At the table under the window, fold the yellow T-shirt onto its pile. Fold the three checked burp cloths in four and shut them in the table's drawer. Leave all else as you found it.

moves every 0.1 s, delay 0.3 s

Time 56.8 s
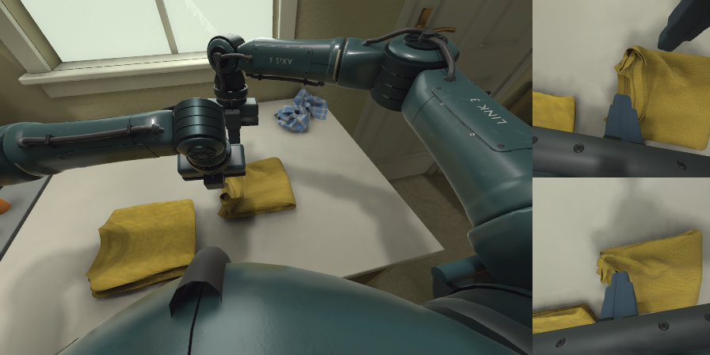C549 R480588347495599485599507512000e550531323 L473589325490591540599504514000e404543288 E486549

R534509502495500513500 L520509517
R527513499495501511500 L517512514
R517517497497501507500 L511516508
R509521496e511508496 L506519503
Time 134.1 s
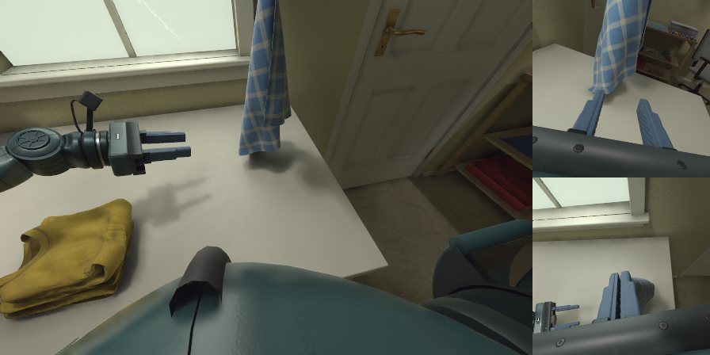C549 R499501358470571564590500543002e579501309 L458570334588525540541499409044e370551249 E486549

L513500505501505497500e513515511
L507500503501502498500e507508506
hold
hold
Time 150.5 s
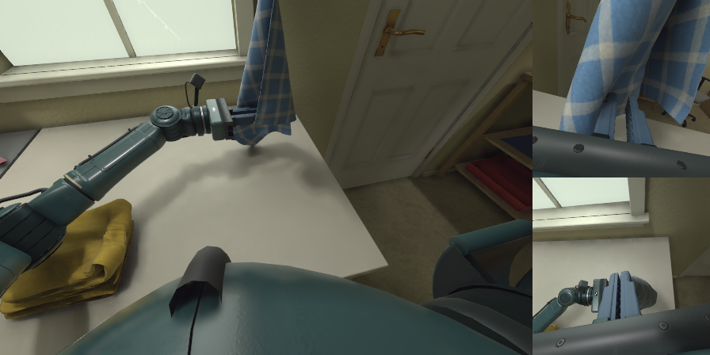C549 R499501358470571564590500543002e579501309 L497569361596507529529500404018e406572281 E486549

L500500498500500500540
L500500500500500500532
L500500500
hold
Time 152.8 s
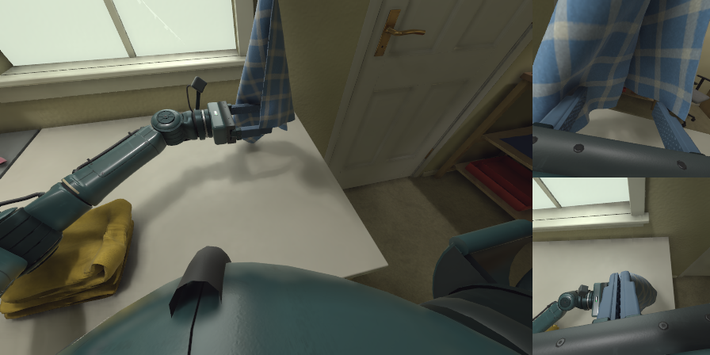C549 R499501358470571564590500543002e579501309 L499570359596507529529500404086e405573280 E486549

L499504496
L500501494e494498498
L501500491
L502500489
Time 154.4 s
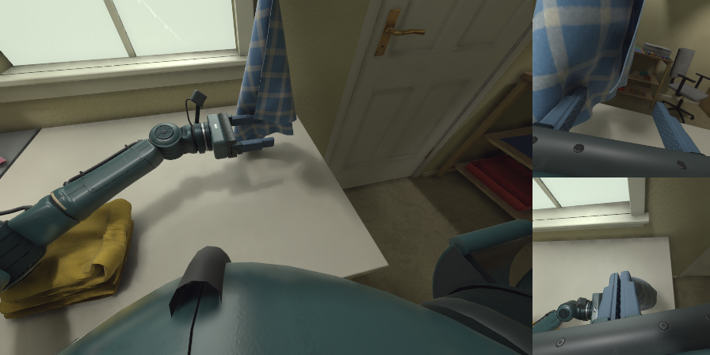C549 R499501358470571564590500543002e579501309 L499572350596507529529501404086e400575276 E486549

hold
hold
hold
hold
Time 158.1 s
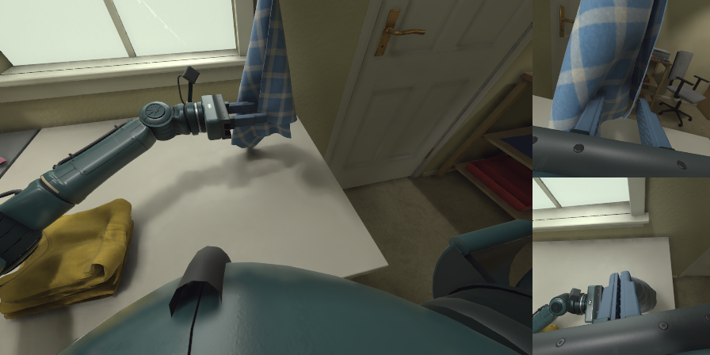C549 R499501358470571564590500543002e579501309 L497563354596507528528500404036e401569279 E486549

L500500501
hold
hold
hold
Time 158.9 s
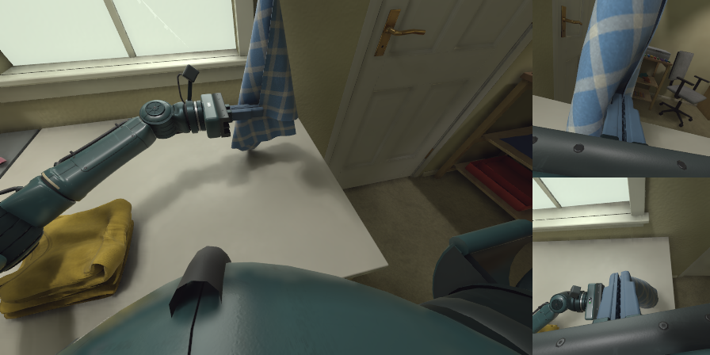C549 R499501358470571564590500543002e579501309 L497563356596507528528500404002e401568280 E486549

hold
hold
hold
hold
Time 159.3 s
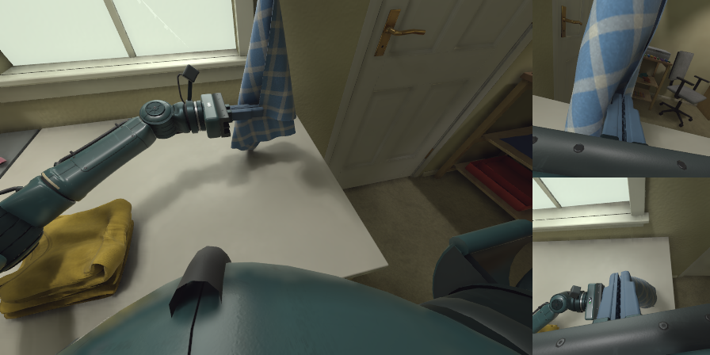C549 R499501358470571564590500543002e579501309 L497563356596507528528500404002e401568280 E486549

hold
hold
hold
hold
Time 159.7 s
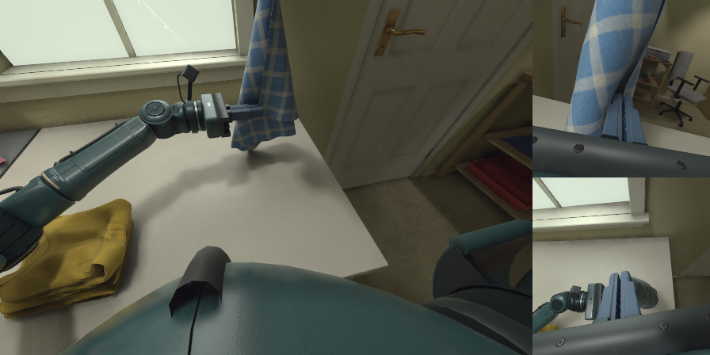C549 R499501358470571564590500543002e579501309 L497563356596507528528500404002e401568280 E486549

hold
hold
hold
hold
hold
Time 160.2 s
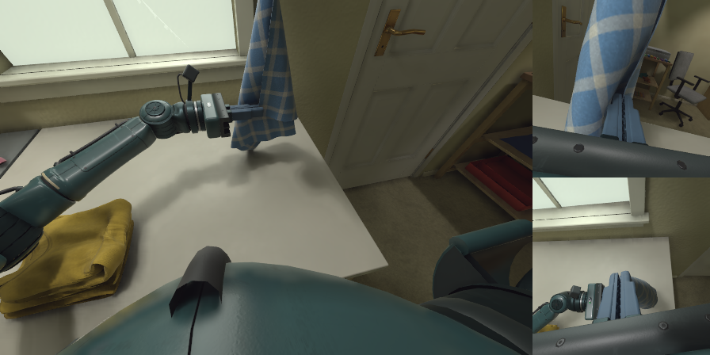C549 R499501358470571564590500543002e579501309 L497563356596507528528500404002e401568280 E486549

hold
hold
R501500500500502503500 L496499497500500504500
R501500499499505506500 L492497494499500507500
R502500498497509509500 L487495491498500511500
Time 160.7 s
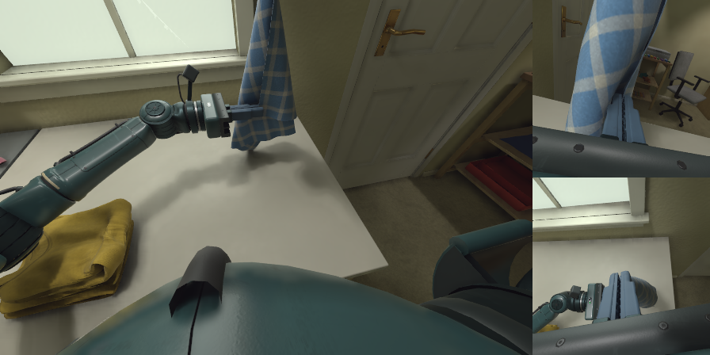C549 R499501358470571564590500543002e579501309 L497563356596507528528500404002e401568280 E486549

R502500498497511510500 L484494490497500513500
R502500498497511511500 L482493489497500514500
R502500498497511512500 L482492489496500515500
R502500497496512512500 L482491490496500515500
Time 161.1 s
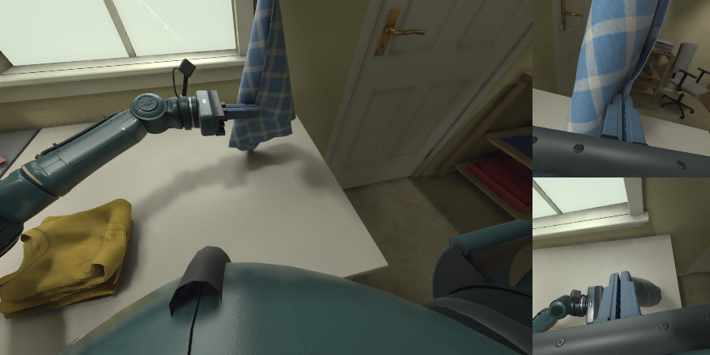C549 R499501358469570564593508536002e580502309 L494562354595516528528501404002e396562279 E486549

R503500497496512512500 L481490491497500515500e488463494
R503501497496511512500 L480489492498500515500
R503502497496510512500 L479487492499501515500
R502502498496511512500 L479486492499501516500
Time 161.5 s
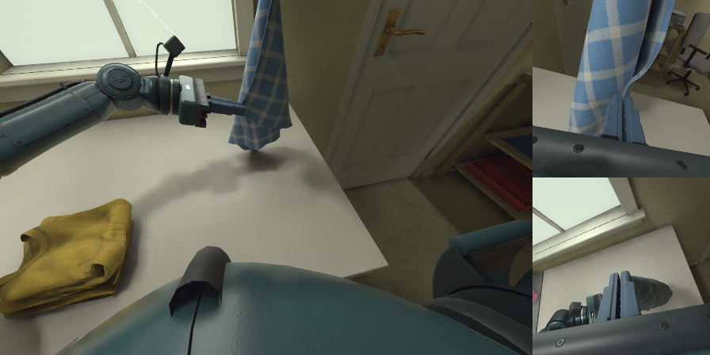C549 R500501357468567567595525520002e582503308 L486559349589537527528502404002e389548277 E486549

R502502498497511512500 L478484492499501516500
R502503497497511513500 L479482492499501516500
R503503497496510513500 L479482492499501516500
R503503497496510512500 L480482493500501516500e503470495
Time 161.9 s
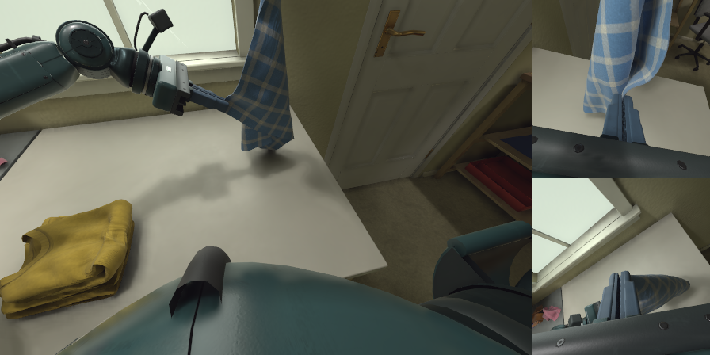C549 R501502356467565568590543503002e584504308 L477554346578556526527507404002e386535275 E486549

R503504497496511512500e506502496 L480482493500501516500
R503504497496511512500 L482481494500500515500
R503503497496510513500 L483482494501498514500
R503503498496509513500 L484483495502497513500
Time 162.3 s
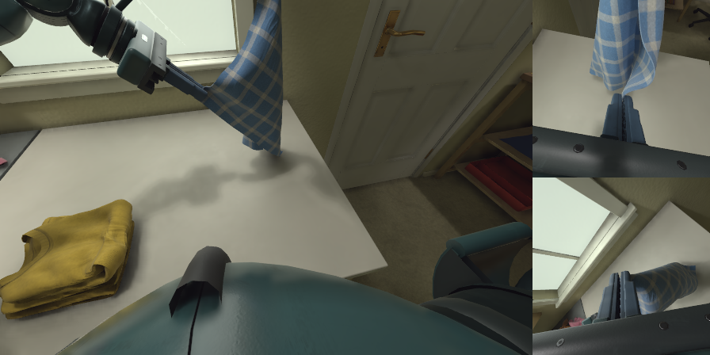C549 R502503355466563570580558487002e587506308 L468547343563573525524512404002e386523273 E486549

R503504498496510513500 L484482495502496512500
R503504498496510513500 L485482495502496512500
R503504498496510513500 L486482495503496512500
R503504498496510513500 L487482495503496512500
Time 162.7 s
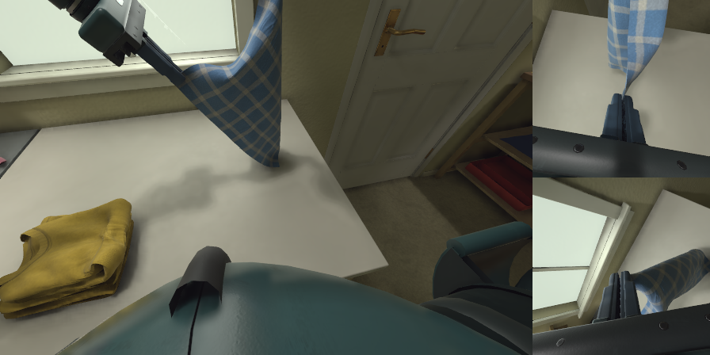C549 R504504354465560572565571472002e589507306 L460538340546584527523518404002e387512271 E486549

R502505498496510513500 L487482495503497512500
R502505497496509513500 L488482496503497511500e507481494
R502505497496509513500 L490482498504497510500e506482493
R502504497496509514500 L492482498505497508500
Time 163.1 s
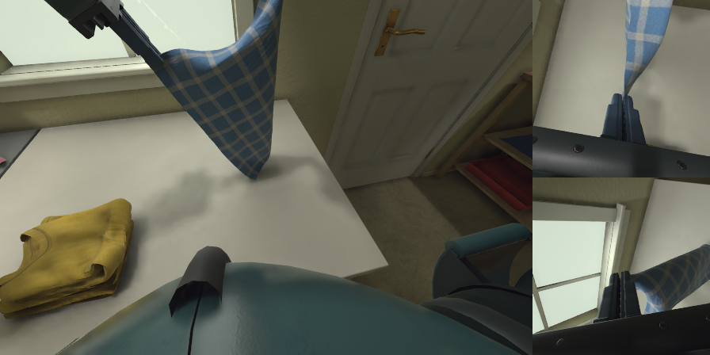C549 R505506353464557574543580459002e592510306 L454530338527590534525527407002e390503267 E486549

R501504497496509514500 L492482498506498507500
R501505497496509514500 L493482498507499506500
R501505497496509513500 L494482498507499506500
R501504497497508512500 L495484499506498506500
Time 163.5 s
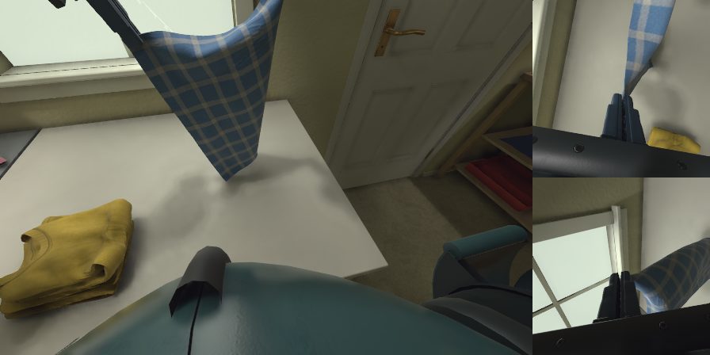C549 R506508352463555575523584451002e594512306 L450523337515591539525535410002e392498265 E486549

R501504498497507511500 L496486500505498505500
R501504498498505508500 L497490500504499504500
R501502499499503506500 L498493500
R500501499499502503500 L499496499502500501500
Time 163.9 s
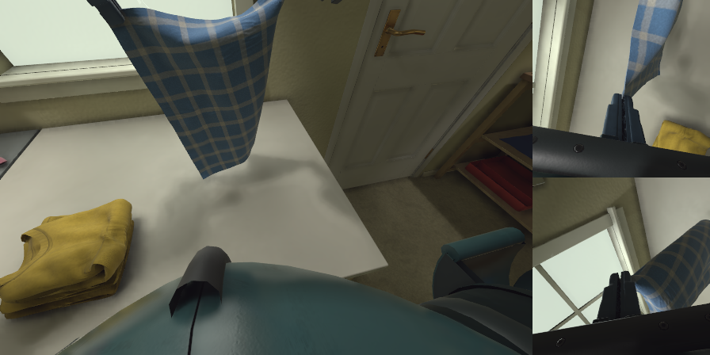C549 R506510350463551577500583445002e595514306 L447516336506588548523545414002e392495262 E486549

hold
L500500500
hold
hold
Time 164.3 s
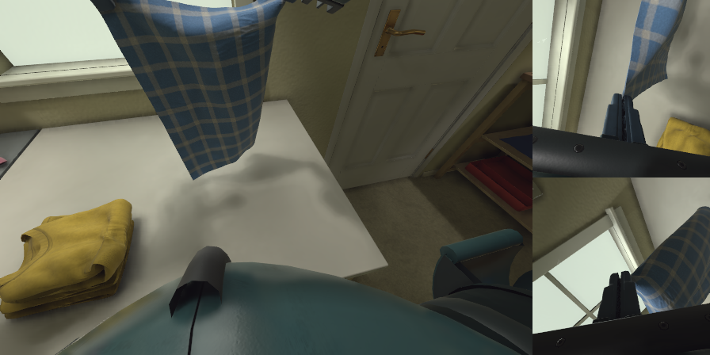C549 R506511350462550578489582443002e596515306 L446513336502586551522550416002e393493261 E486549

hold
hold
hold
hold
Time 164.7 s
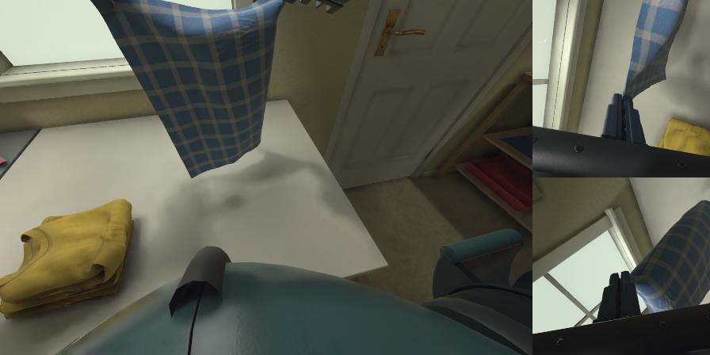C549 R506512350463550578490581443002e596515306 L446513336502585552522550416002e392493261 E486549

hold
hold
hold
hold
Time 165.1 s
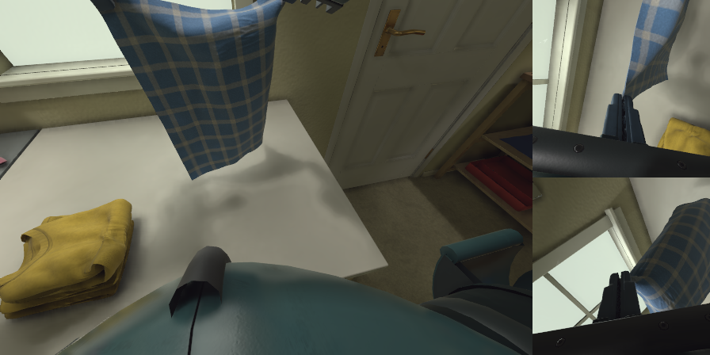C549 R506512350463550578490581443002e596515306 L446513336502585552522550416002e392493261 E486549

hold
hold
hold
hold
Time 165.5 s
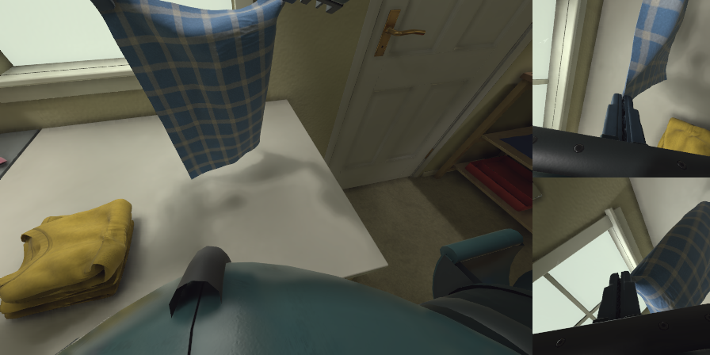C549 R506512350463550578490581443002e596515306 L446513336502585552522550416002e393493261 E486549

hold
hold
hold
hold
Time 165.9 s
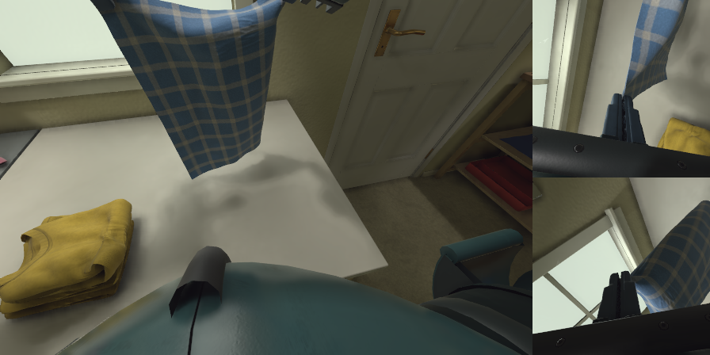C549 R506512350463550578490581443002e596515306 L446513336502585552522550416002e393493261 E486549

hold
hold
hold
hold
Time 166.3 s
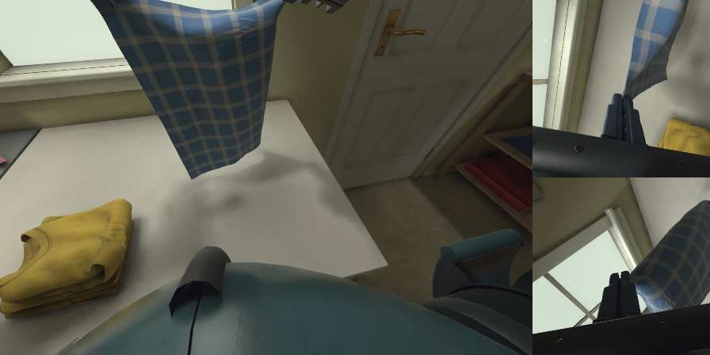C549 R506512350463550578490581443002e596515306 L446513336502585552522550416002e393493261 E486549

hold
hold
hold
hold
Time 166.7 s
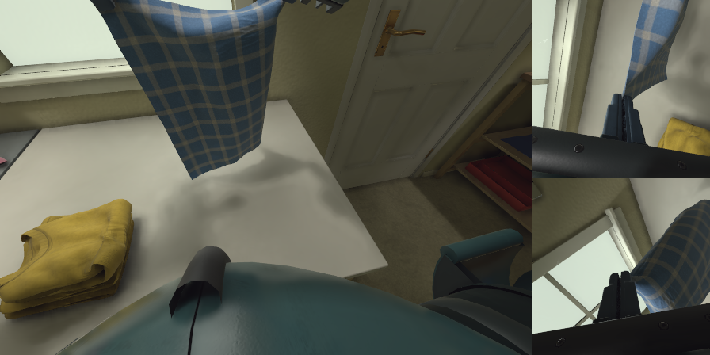C549 R506512350463550578490581443002e596515306 L446513336502585552522550416002e392493261 E486549

hold
hold
hold
hold
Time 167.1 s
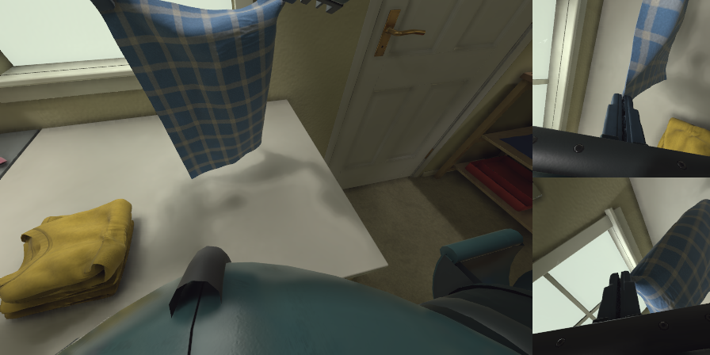C549 R506512350463550578490581443002e596515306 L446513336502585552522550416002e392493261 E486549

hold
hold
hold
R497500516501499499500e497499501 L496500515
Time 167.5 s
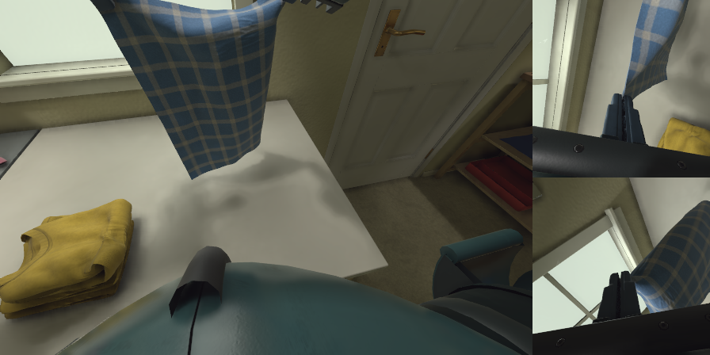C549 R506512350463550578490581443002e596515306 L446513336502585552522550416002e392493261 E486549

R493500533501498498500 L492500532e511501513
R489501546501497496500 L489502546501500501500e516502519
R488501551502497495500 L487501550e519504522
R489501548503497495500 L487502547503499501500
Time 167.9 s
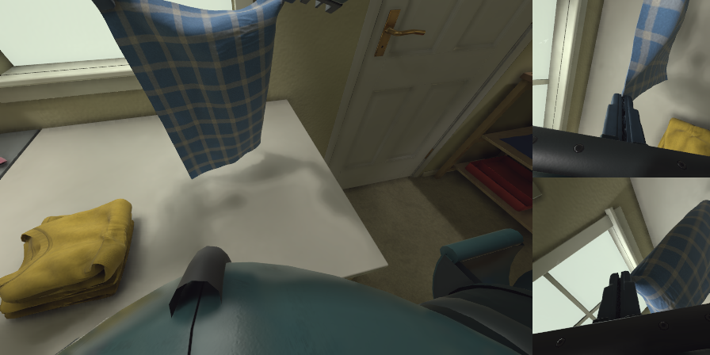C549 R506511352463550578490582443002e596515306 L446512338502585552522550417002e393493263 E486549

R491501542502497495500 L489502541
R492501534502496494500 L492502533503500500500
R494501527503496494500 L493501526503500500500
R495502519503497495500 L495502519
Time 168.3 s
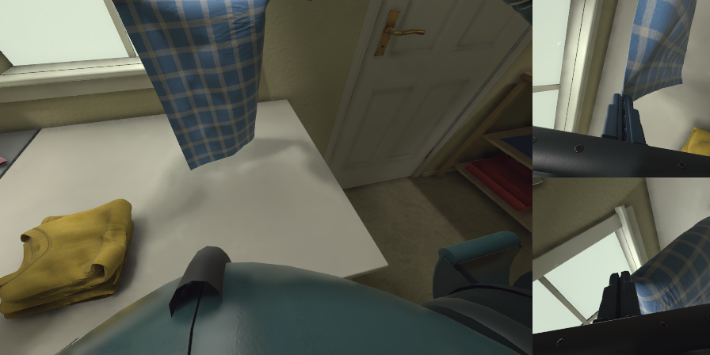C549 R501512372463551577498583444002e588515311 L441513357501585553522551417002e401495271 E486549

R497503513502497495500 L497503514502500501500
R499504507501497495500 L498504507
R500505500500497495500 L500507500502500501500
R502512488499497495500 L503512488501499501500e486499490
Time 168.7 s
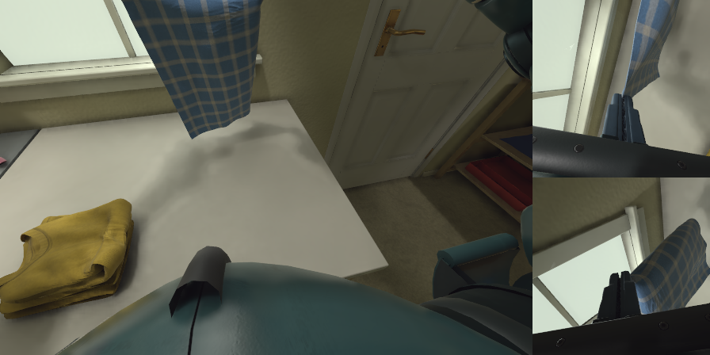C549 R499512384463552577508584447002e582516314 L438514369501583555522554419002e407498277 E486549

R505519477498498495500 L505519477500499502500
R507524471497498495500 L507523471
R507525470497498496500e517504493 L507525470499500502500
R507525472496498496500 L506524472
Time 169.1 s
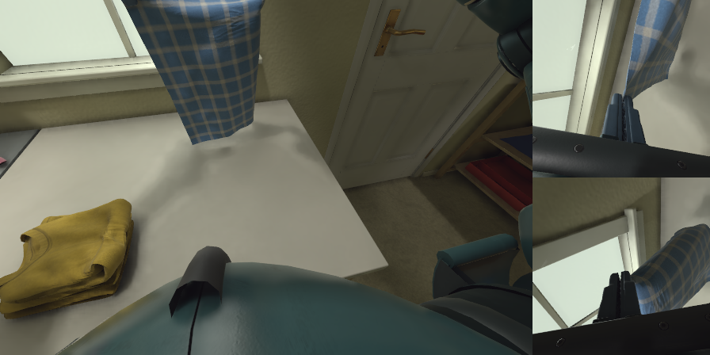C549 R499515384463555575517584448002e582516314 L438517369499582557522556420002e405499276 E486549

R507523473495499495500 L506523473498499501500
R506523474494499495500 L506523474
R505523475494499495500 L506523475498500501500e490502491
R506524475495499495500 L506523475498500501500e492501491
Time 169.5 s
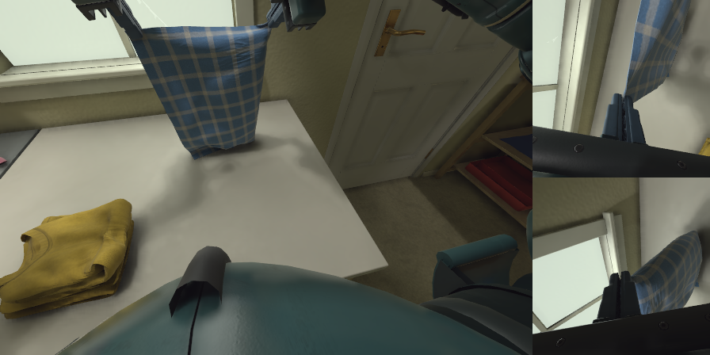C549 R501526372465560572523580445002e589519312 L441527357497582557521556420002e395500270 E486549

R506524475495499495500 L506522475498500501500e492501492
R506524475494499495500 L506523475497500501500
R505523476493499495500 L506524475497500501500
R505524476493498495500 L506525476496500500500
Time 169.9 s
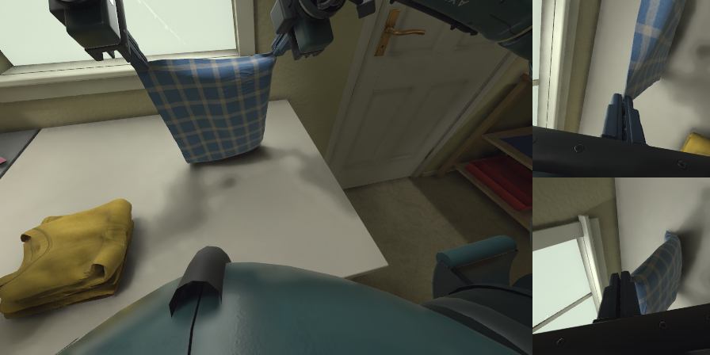C549 R504535361469567567530574440002e592520310 L443537346495584555521554419002e391501266 E486549

R506525476493498495500 L505524476496500500500
R506525475492498494500 L506524475496500500500
R506524476492499494500e501500499 L506524475496499500500
R505524476492499495500 L506525476495499500500e498502499
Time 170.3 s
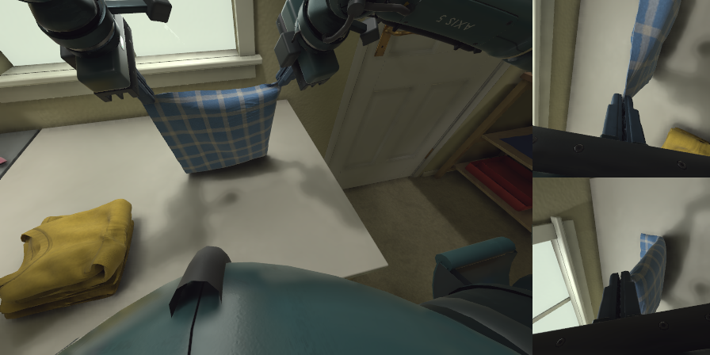C549 R506546351472575560536566434002e595522309 L445547336495586551520551416002e387503264 E486549

R505525476492498495500 L506525476495500500500
R506526475492498494500 L506525476496500500500
R506525476492499494500 L505525476496500500500
R505525476492500495500 L505525476495500500500
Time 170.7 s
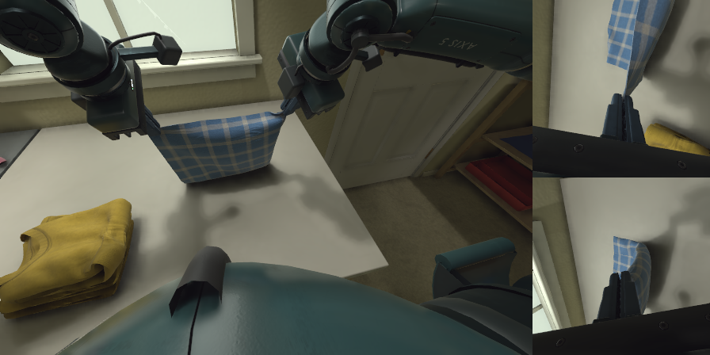C549 R509556340477583551542556428002e596523309 L448557325494589546521546414002e386504263 E486549

R505525476491500496500 L506525476494500500500
R506524476491500496500 L506525476494500500500
R506524476490501495500 L506525476494500500500e503504506
R505524476491501495500 L506526475494500500500
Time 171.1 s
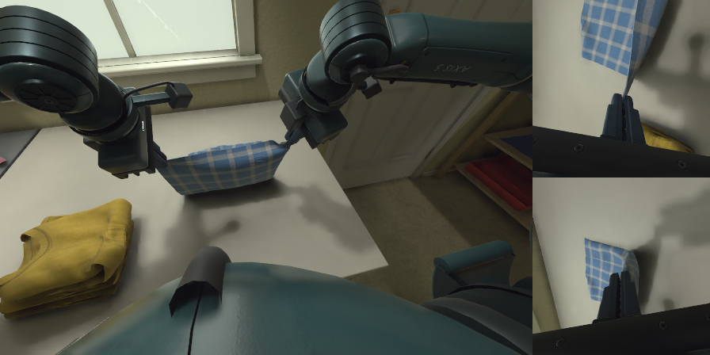C549 R511567330483590541547544423002e595526309 L450568315494591540521540411002e385507264 E486549

R505525476491501496500 L506526476494500500500
R506525476491501496500 L506526477494500500500
R506525476490501496500e497508503 L505526477493500499500
R505524477490501496500e497506503 L505526477493500498500
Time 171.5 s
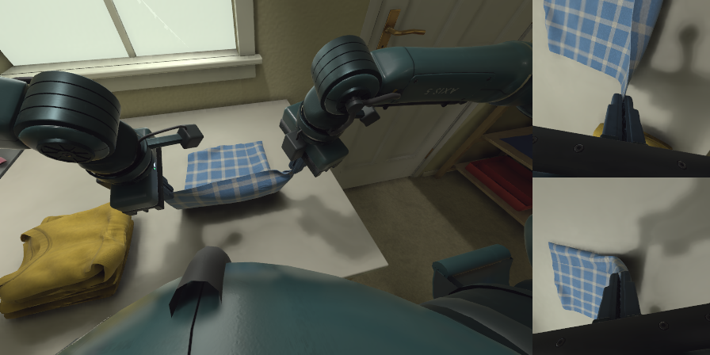C549 R513577320490595529549530418002e594529311 L452579305494594532521533408002e386509267 E486549

R505524478490501497500 L505526478493500498500
R505522480491501497500 L505525480493500499500
R504519484493502498500 L504521483493500499500
R503515487495502498500 L503517487495500499500
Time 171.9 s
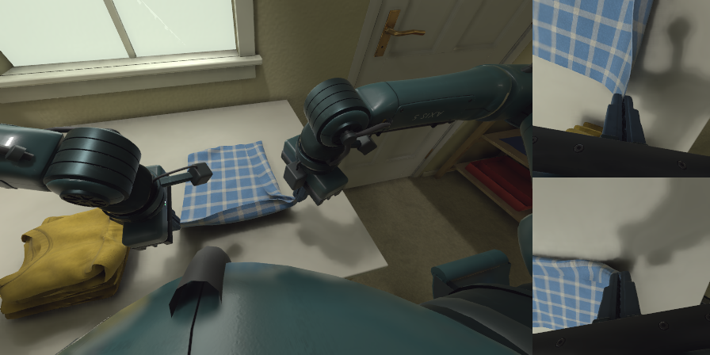C549 R515588310495599516548516414002e593533312 L454591295495597523522524405002e387514271 E486549

R502510491496501499500 L502512491497500499500
L501506495
R501501499
R500500500
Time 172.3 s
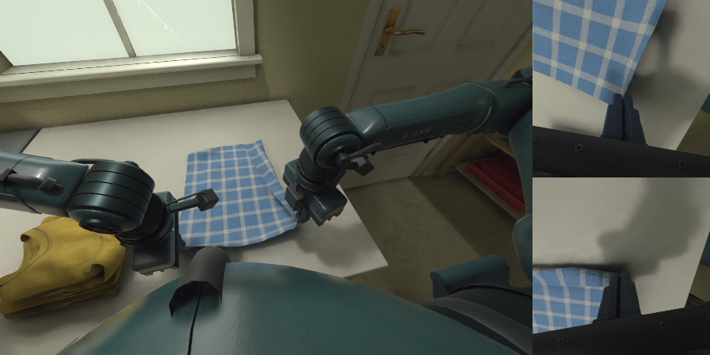C549 R517596303499600505547505412002e592537313 L456599288496599515522515404002e388520274 E486549

hold
R500500500500500500524
R502501500500498500500
R503503499500497500500
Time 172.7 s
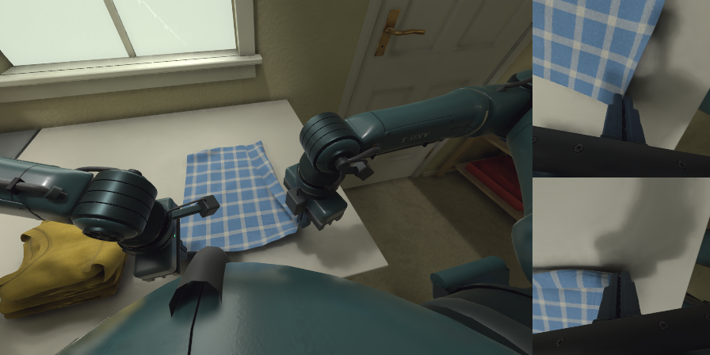C549 R517597302499600503547503412002e592538312 L456601287496599514522514403002e388521274 E486549

R504504498500497499500
R504503498500496499500
R504503499500496500500
R503503499500496500500
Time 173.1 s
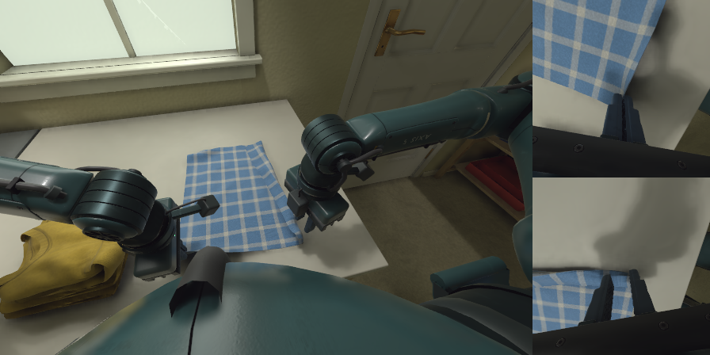C549 R518598302499600503549503413026e593538312 L456601287496599514522514404002e388521274 E486549

R502502499
hold
hold
R503496500500497500500
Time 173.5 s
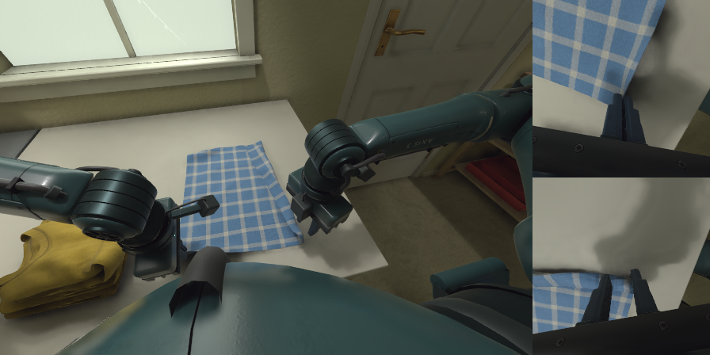C549 R520600301499600503554503416026e594539311 L456601287496599514522514404002e388521274 E486549

R505491500499493500500
R507487500499489500500
R507486500498486500500
R506488501498484499500
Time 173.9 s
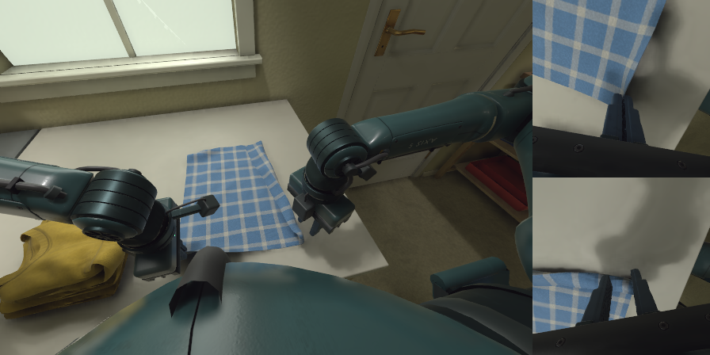C549 R521599301500600503556503418026e595538311 L456601287497599514522514404002e388521274 E486549

R503490502499484499500
R500492503501485499500
R499494504502485500500
R497495507502485500500
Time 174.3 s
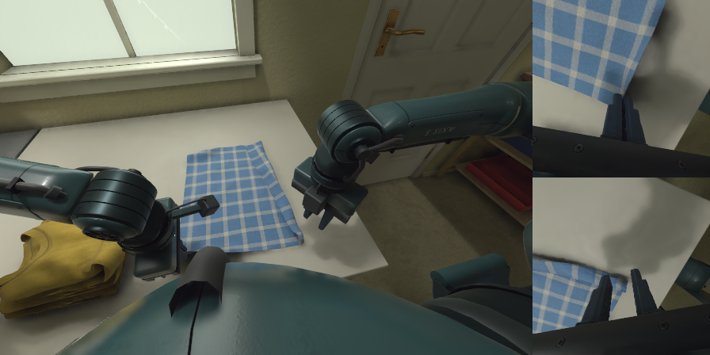C549 R523593301500600501574501433026e598536308 L456601287496599514522514404002e388521274 E486549

R495496509502485500500e495495503
R493496511502484500500e493495504
R492497513503484500500e493496504
R490498516503485500500
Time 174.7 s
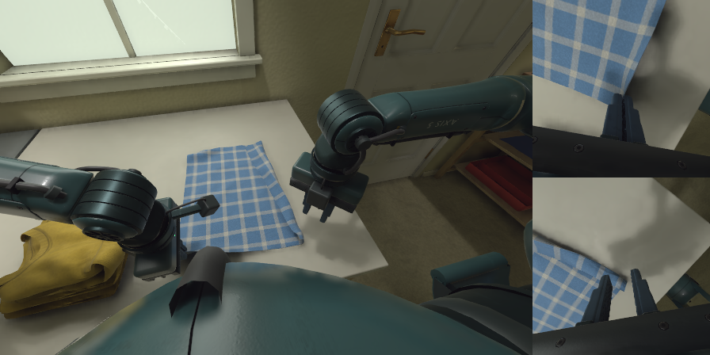C549 R522591303500600503586502449026e598535309 L456601287496599514522514404002e388521274 E486549

R489497517502485500500
R488498516502486500500
R488499515502488500500
R490500512501491500500
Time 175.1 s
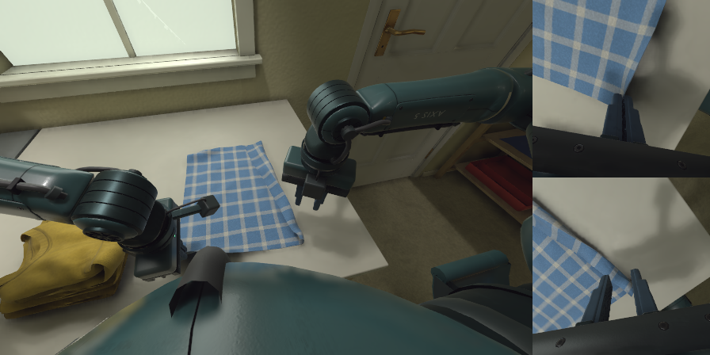C549 R519589309499600506595503470026e595533311 L456601287496599514522514404002e388521274 E486549

R493500508501494500500
R497500504
hold
hold
